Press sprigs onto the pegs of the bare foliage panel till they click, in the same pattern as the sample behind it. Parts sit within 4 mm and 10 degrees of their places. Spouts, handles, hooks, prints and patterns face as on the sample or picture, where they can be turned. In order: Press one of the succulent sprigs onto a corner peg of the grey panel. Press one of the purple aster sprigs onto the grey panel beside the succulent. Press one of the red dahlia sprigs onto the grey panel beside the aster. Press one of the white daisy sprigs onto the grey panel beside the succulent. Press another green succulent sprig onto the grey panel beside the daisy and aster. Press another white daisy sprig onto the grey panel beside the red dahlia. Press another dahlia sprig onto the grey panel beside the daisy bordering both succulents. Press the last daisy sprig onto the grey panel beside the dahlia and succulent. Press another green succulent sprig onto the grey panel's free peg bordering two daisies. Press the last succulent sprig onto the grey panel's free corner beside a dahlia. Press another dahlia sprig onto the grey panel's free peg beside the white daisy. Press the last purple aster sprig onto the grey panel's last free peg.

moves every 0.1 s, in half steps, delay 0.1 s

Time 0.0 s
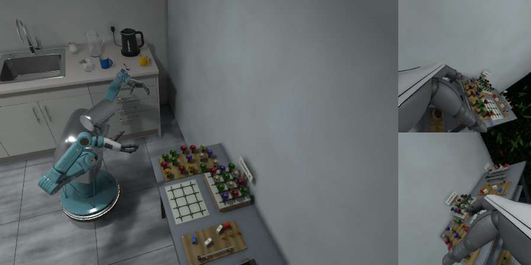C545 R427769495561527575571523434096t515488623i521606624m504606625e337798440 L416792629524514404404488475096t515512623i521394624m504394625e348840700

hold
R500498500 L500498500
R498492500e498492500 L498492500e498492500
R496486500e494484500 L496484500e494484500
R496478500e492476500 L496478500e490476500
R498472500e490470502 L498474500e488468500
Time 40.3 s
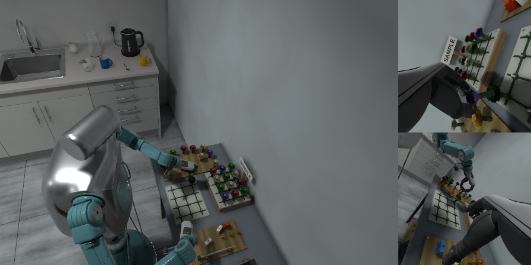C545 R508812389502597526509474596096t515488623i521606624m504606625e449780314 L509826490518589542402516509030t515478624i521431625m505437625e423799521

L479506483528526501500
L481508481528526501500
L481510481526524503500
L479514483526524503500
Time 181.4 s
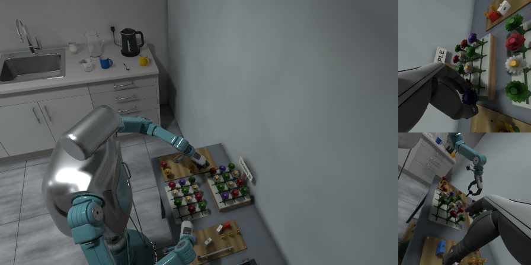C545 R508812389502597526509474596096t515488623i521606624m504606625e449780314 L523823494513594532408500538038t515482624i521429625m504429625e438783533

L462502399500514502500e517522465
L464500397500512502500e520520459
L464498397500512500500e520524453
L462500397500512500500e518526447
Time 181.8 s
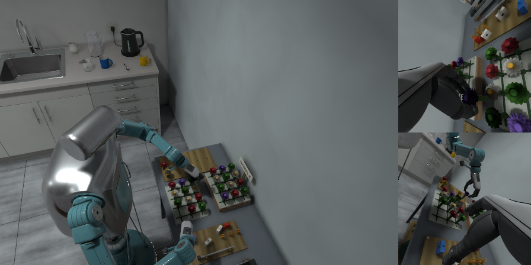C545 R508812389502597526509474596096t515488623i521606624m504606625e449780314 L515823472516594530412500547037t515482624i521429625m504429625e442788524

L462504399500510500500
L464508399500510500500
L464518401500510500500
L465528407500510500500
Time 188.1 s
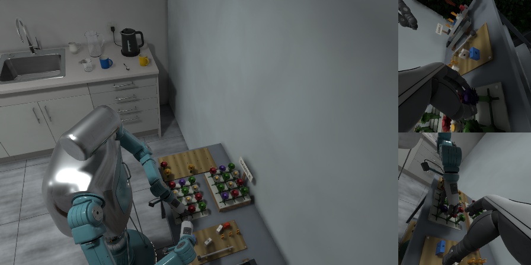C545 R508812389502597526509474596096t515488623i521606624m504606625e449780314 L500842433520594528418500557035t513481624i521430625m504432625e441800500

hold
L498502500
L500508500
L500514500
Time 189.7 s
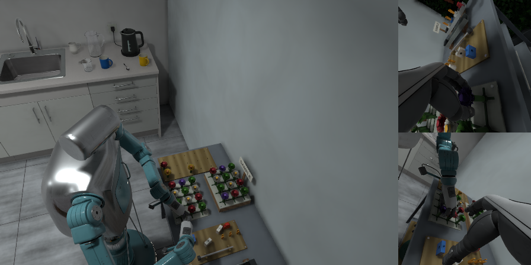C545 R508812389502597526509474596096t515488623i521606624m504606625e449780314 L500848434519594529418499557023t510475623i522439623m504435624e440801500

L504464494t506471491i498516495
L498472498t502489497i499507498m500508498
L500484502t500499501i500503500m501507498
Lt500503502i501500501m501506499
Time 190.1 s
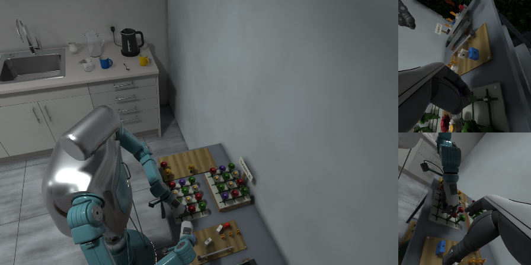C545 R508812389502597526509474596096t515488623i521606624m504606625e449780314 L500842433520594528418500557000t515458620i520448622m504439624e441800500

Lt500501501i501501501m501506499
Lt500498500i500502500
Lt501496499i500503499m500503500
Lt502493498i499506498m500502500
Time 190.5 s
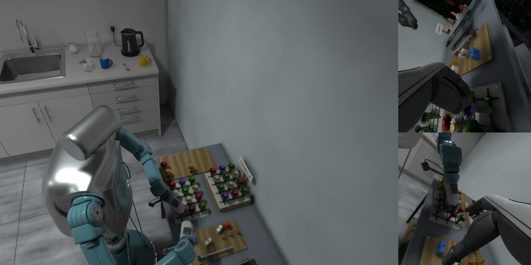C545 R508812389502597526509474596096t515488623i521606624m504606625e449780314 L500842433520594528418500557000t515459621i521448623m505445623e441800500

Lt500504504i500498503m499500503
Lm499500503
Lt500503503i501500502m499501502
Lt500497501i501503500m500505500
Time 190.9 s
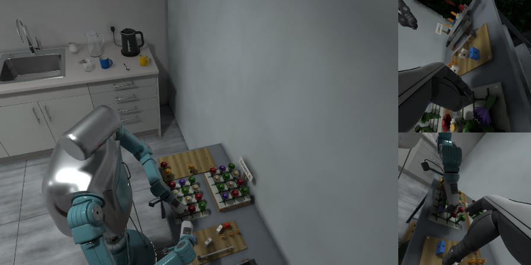C545 R508812389502597526509474596096t515488623i521606624m504606625e449780314 L500842433520594528418500557002t515462624i521446626m504445626e441800500

Lt500495500
L498500498498498500500t500497500i500501500m501500500
L490502494496494502500t500504500i500494500m500493500
L484506489494488504500t500513500i499490500m500487500
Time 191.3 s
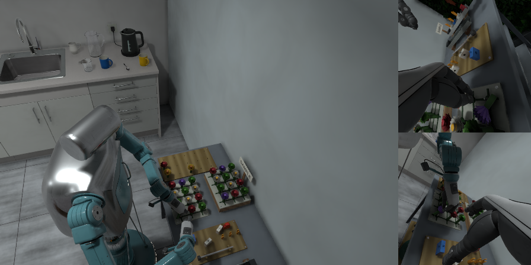C545 R508812389502597526509474596096t515488623i521606624m504606625e449780314 L500842433519594527417500556000t515460625i521447626m504447625e440800500

L482510489492484506500t500516500i500482501m500487500
L482512491490484506500i500487500m500488500
L486514493490484504500
L488518494490482506500i500498499
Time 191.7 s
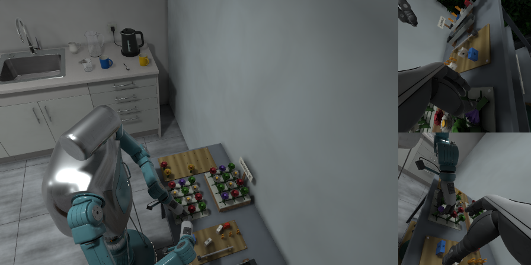C545 R508812389502597526509474596096t515488623i521606624m504606625e449780314 L496845431512597522411501545028t515475625i521432626m504432625e437803497

L490522494490482506500
L494522496490484504500
L498518500492488504500
L500514500496492502500
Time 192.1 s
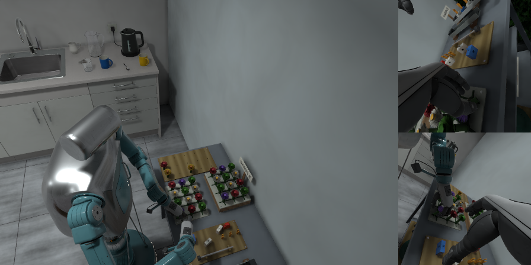C545 R508812389502597526509474596096t515488623i521606624m504606625e449780314 L494849430506598517406500535030t515476625i521431625m504431625e433805495

hold
hold
hold
L498502502
L498506502
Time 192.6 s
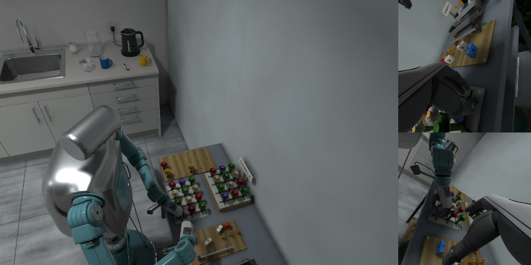C545 R508812389502597526509474596096t515488623i521606624m504606625e449780314 L494850430506598516406500533030t515476625i521431625m504431625e433805495

L500510500
L500512500
L498512500
L498512500
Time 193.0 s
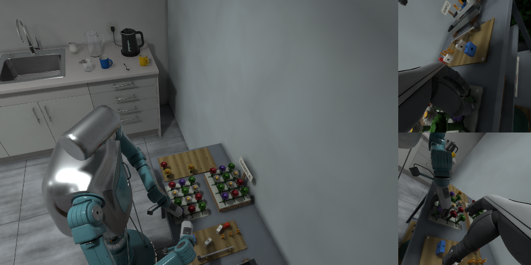C545 R508812389502597526509474596096t515488623i521606624m504606625e449780314 L494853430506598516406500533030t515476625i521431625m504431625e432805494

L500512500
L500512500
L498508502500506500500
L494504504500514500500e507494520
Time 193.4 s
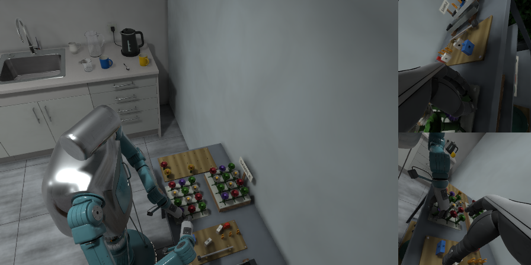C545 R508812389502597526509474596096t515488623i521606624m504606625e449780314 L494855430506598516406500535030t515476625i521431625m504431625e432805495

L492500506500520500500
L490500506500522500500
L490500506500522500500
L490500508500522500500
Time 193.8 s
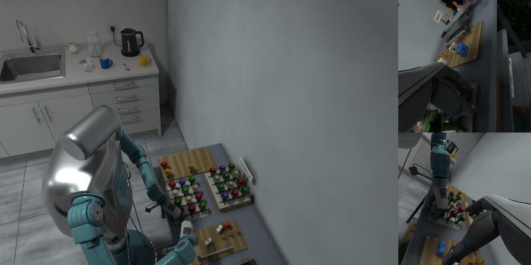C545 R508812389502597526509474596096t515488623i521606624m504606625e449780314 L492855431509598515413500549030t515476625i521431625m504431625e433804501

L490500508500522500500
L490500508500520502500
L490502508500520502500
L492502510500522500500
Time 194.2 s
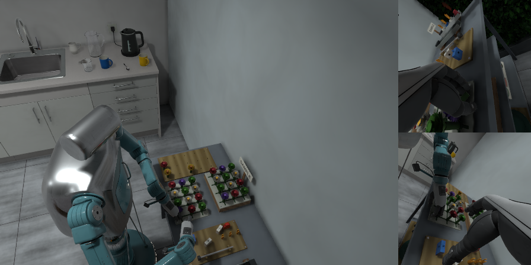C545 R508812389502597526509474596096t515488623i521606624m504606625e449780314 L490855433511598514422500562030t515476625i521431625m504430625e434802507

L492502510500522500500
L492502510500522502500
L492502510500520502500
hold
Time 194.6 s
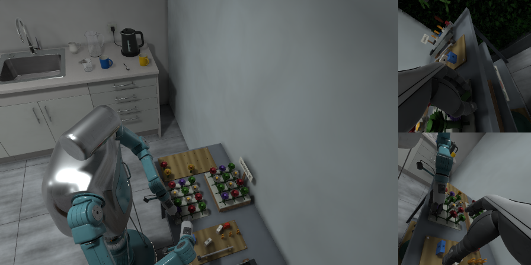C545 R508812389502597526509474596096t515488623i521606624m504606625e449780314 L488855435513598512433500574030t515476625i521431625m504430625e435799512

hold
hold
L506500506496488498500t500495500i500503500m500503500
L512500512492476496500t500493500i500505500m500505500
